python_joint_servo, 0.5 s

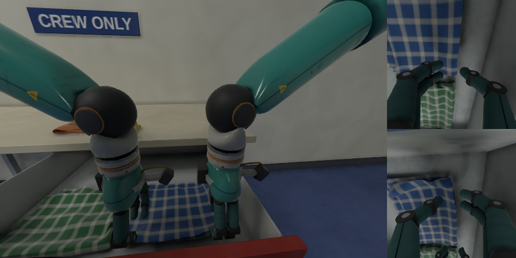R joints 108 44 -110 116 -108 56 101, 383 -80 712, 3 1 -100, -100 0 -3, 29, tips 0 -24 145, 12 23 146, -12 23 146. L joints 105 46 -107 116 -110 60 -82, 387 91 709, 4 1 -100, -100 1 -4, 29, tips 0 24 145, 12 -22 147, -12 -22 147. Torso joints 414. Base. Head -6 20. Camera 193 -9 984, 93 -9 -34, -10 -99 0
right.servo_j([1.893, 0.774, -1.923, 2.030, -1.879, 0.979, 1.758])
right.gripper.move(0.029)
right.move_thumb(0.000, -0.024, 0.145)
right.move_index(0.012, 0.023, 0.146)
right.move_middle(-0.012, 0.023, 0.146)
left.servo_j([1.831, 0.809, -1.862, 2.033, -1.911, 1.046, -1.424])
left.gripper.move(0.029)
left.move_thumb(0.000, 0.024, 0.145)
left.move_index(0.012, -0.022, 0.147)
left.move_middle(-0.012, -0.022, 0.147)
torso.move(0.414)
base.move(0.000, 0.000, 0.000)
head.move(-0.101, 0.351)

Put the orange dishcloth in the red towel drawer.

right.servo_j([2.033, 0.851, -1.861, 2.087, -1.683, 1.038, 1.671])
right.gripper.move(0.030)
right.move_thumb(0.000, -0.025, 0.145)
right.move_index(0.012, 0.022, 0.147)
right.move_middle(-0.012, 0.023, 0.147)
left.servo_j([1.961, 0.903, -1.795, 2.102, -1.724, 1.111, -1.507])
torso.move(0.417)
head.move(-0.102, 0.352)
